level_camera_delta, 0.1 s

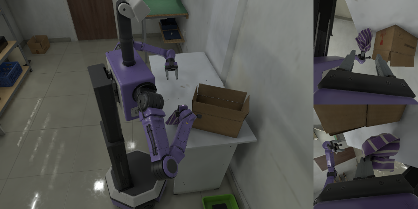R 137 910 928, -10 55 83, 6 83 -55, 2. L 109 899 1268, 7 41 -91, 100 0 8, 60. Base. Camera 1102, -1 68 73, 100 1 0

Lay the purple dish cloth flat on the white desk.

R495481508515497502498 L498519434499500500500 B500500500
